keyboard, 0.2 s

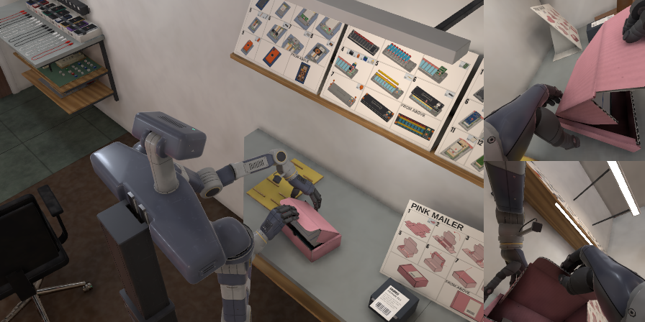R 120 1380 1201, 81 25 53, 20 -97 15, 0, tips 16 45 122, 22 56 125, 5 57 125, -12 56 122, -28 57 109. L 182 1487 1320, 0 97 -23, -94 8 32, 84, tips 15 2 124, 21 -98 125, 4 -95 125, -13 -96 121, -28 -97 106. Base. Camera 1545, -3 68 73, 100 5 0

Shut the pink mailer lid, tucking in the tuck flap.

R> d1 f2 w1 L> x16 index -1 1 0
